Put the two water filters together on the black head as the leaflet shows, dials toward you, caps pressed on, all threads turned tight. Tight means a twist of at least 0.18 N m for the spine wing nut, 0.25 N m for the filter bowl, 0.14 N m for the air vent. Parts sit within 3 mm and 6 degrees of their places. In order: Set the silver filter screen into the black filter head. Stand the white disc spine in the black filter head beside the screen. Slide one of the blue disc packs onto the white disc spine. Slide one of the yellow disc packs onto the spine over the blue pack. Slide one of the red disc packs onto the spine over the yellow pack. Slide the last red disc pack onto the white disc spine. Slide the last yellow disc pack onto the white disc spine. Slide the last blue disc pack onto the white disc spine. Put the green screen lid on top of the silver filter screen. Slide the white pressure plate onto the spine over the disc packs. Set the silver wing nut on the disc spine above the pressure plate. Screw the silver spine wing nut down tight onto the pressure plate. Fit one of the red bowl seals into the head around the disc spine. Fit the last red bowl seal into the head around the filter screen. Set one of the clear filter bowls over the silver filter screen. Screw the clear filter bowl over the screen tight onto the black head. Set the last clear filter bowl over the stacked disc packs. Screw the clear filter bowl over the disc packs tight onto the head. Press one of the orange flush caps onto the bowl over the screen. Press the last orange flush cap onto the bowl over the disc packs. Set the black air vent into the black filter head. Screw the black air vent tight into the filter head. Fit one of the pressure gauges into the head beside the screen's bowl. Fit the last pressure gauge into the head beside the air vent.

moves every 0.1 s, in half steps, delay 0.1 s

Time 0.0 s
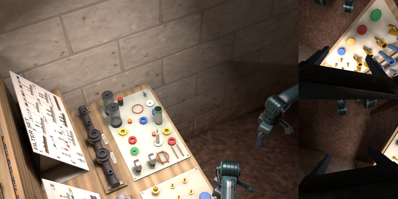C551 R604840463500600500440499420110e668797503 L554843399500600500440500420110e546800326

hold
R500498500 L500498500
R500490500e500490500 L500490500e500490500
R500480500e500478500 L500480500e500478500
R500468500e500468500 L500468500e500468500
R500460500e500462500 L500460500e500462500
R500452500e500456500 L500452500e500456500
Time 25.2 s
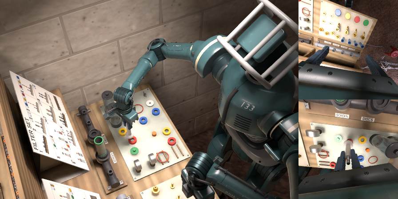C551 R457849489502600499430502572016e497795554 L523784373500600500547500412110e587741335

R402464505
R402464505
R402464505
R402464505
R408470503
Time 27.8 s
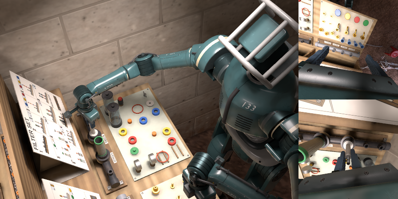C551 R418848490500600499430501571016e482792530 L524784372500600500547500412110e587741335

R499494503
R498492501
hold
hold
R498492501500500500518
hold
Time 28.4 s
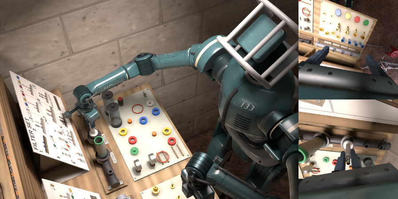C551 R418848490500600499430501571016e483792531 L523784373501600500547500412110e587741335

hold
R503500501
hold
hold
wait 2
R500472500500500500518
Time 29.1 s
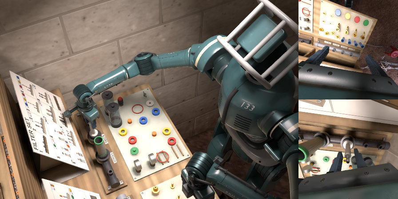C551 R418847491500600499430501571034e483792531 L523784373501600500547500412110e587741335

R500442500500498500500
R509416506498492501500
R523416513498484504500e507480539
R538446521494474506500e523492559
R548488526492466506500e535502571
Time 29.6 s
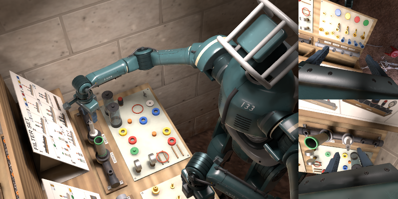C551 R420832492499600498426500567052e482788536 L523784372501600500547500412110e587741335

R552518528489464505500
R555526529489462505500
R555528529489462505500
R554530527489464505500
R554530527488464503500
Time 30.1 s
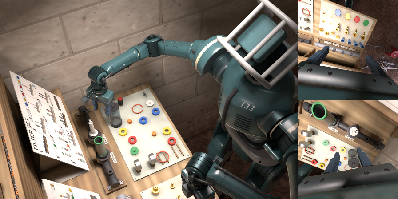C551 R433834499495599488409500541052e493787555 L523784373501600500547500412110e587741335

R554530527488462501500
R555528529488462501500
R556528527488464501500
R556528527488464501500
R556530527487464499500
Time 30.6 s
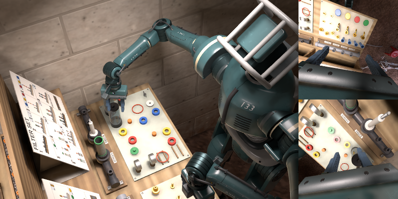C551 R447842506498597476400500509052e504777570 L523784373501600500547500412110e587741335

R558530529486462497500
R558528529486462497500
R558528529486464497500
R558530529488464496500
R558544529489464495500
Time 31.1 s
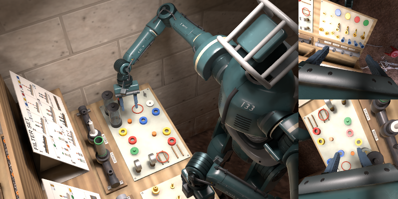C551 R462849514508594465403499477052e510762575 L523784373501600500547500412110e587741335

R552560528491466497500
R540582521492474496500
R526594514493482497500
R513588506
R504562502
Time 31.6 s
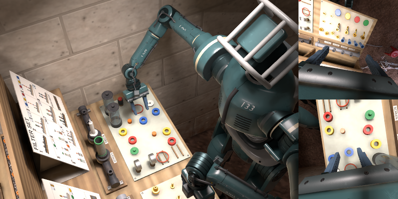C551 R474866520520590462412499453052e510768575 L523784373500600500547500412110e587741335

R500532500
hold
hold
hold
hold
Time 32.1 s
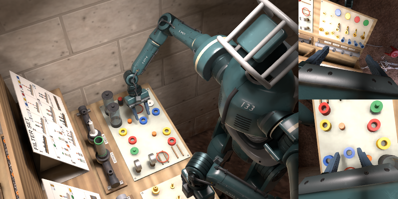C551 R474875520520590462412499452052e510776574 L523784373500600500547500412110e587741335

R498518501
R498536501
R502542499
R500534500
R500520500
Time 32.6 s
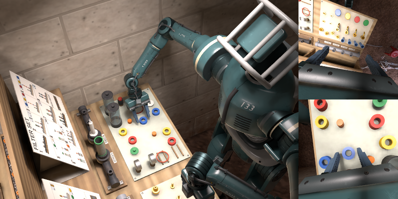C551 R474882520520590462412499452052e510781573 L523784373501600500547500412110e587741335

hold
hold
R500500500500500500484
hold
hold
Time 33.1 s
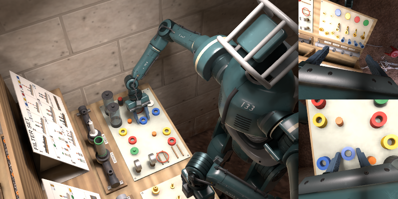C551 R474883520520590462412499452043e510783572 L523784373501600500547500412110e587741335

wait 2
R500500500500500500497
R500500500500500500497
R500500500500500500497
hold
R500494500
R500470500
R497442499
R492414496500502500500
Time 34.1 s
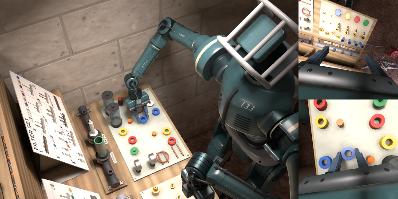C551 R474879520520590462412499452039e510781572 L523784373501600500547500412110e587741335

R485400491500504500500
R466402482500508500500
R445410471500514500500
R430426463500518500500
R418438456500522500500
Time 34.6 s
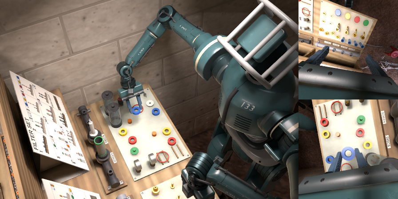C551 R465855516517590460409499459039e509766575 L523784373501600500547500412110e587741335

R411444453499524498500
R411446453500524500500
R411446453500524500500
R411446453500524500500
R410446454500524500500
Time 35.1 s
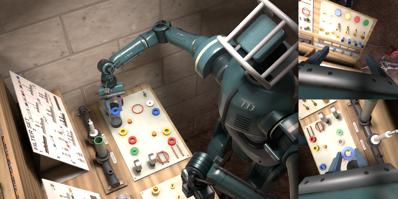C551 R443840503510590457402500479039e503780568 L523784373500600500547500412110e587741335

R409446452500524500500
R411446453498524501500
R415452455498522501500
R439482469501516502500
R463512481501510502500
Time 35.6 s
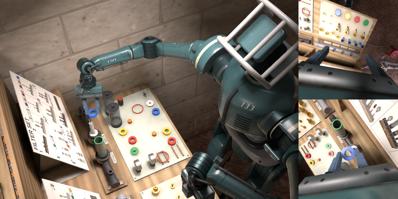C551 R421827491502590455400501498039e489786550 L523784373500600500547500412110e587741335

R487520494
hold
R500502500
hold
R500506500
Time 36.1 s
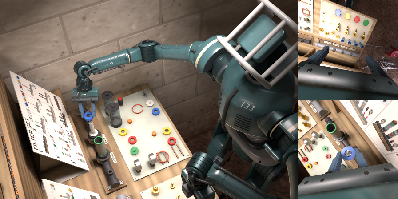C551 R418830490500590456400500501039e487787545 L523784373500600500547500412110e587741335

R499522503
R499540503
R500548500
R500546500
R500544500
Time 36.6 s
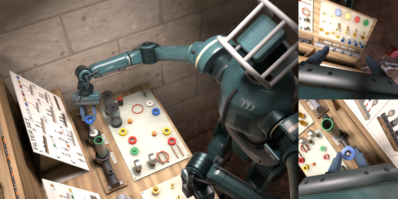C551 R418838490500590456400500501039e487790544 L523784373501600500547500412110e587741335

R500546500
R500554500
R500562500
R500564500
R500562500
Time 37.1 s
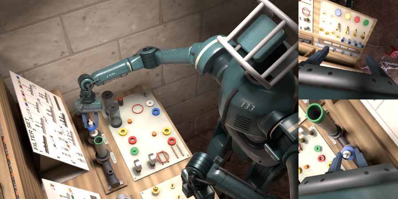C551 R418852490500590456400500501039e488794542 L523784373501600500547500412110e587741335

R500550500
R500532500
R500514500
hold
hold
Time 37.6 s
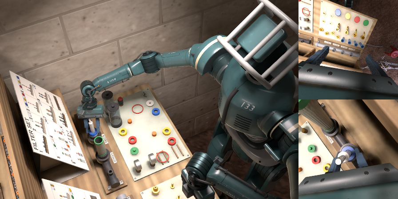C551 R418861490500590456400500501039e488797539 L523784373500600500547500412110e587741335

hold
R500504500500500500513
hold
hold
R500498500
hold
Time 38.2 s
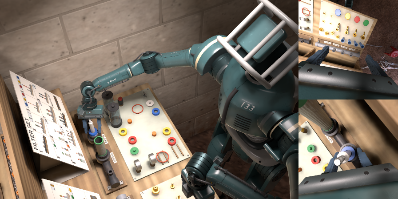C551 R418861490500590456400500501052e488798538 L523784373501600500547500412110e587741335

hold
hold
R500470500
R500438500
R500408500
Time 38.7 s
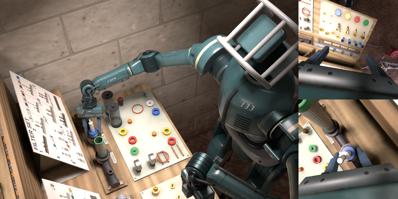C551 R418857490499590456400500501052e488797539 L523784373501600500547500412110e587741335

R500396500
R503388501
R510392501500496500500
R539418505500488500500
R570456509500478500500
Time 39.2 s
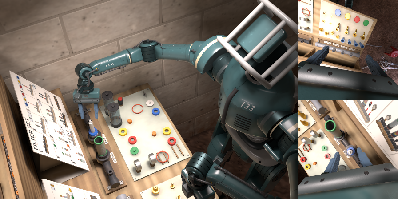C551 R419831490500590456400500499052e487788546 L523784373501600500547500412110e587741335

R590504513502474499500
R597542513502472499500
R600562513499470498500
R600566513499470498500
R600564513499470498500
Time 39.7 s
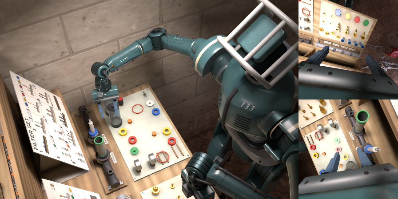C551 R443836494510590458403499476052e497784561 L523784373501600500547500412110e587741335

R598562514500470500500
R598562514500470500500
R598562514502472499500
R598564514501472497500
R596562515499472498500
